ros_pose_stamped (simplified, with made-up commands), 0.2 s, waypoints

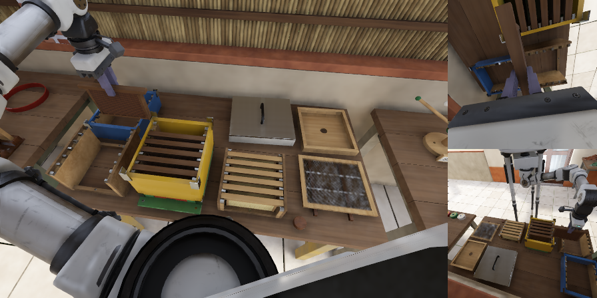R 791 172 336, 0 1 -100, -92 38 0, 20. Base. Head -15 54. Camera 240 -18 709, 56 -15 -81, -26 -97 0
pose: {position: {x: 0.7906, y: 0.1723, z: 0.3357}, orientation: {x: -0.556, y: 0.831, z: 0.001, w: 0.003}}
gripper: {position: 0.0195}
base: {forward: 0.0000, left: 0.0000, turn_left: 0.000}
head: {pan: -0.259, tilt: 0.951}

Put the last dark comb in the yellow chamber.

pose: {position: {x: 0.7554, y: 0.0782, z: 0.3357}, orientation: {x: -0.556, y: 0.831, z: 0.003, w: 0.005}}
gripper: {position: 0.0000}
base: {forward: 0.0000, left: 0.0001, turn_left: 0.000}
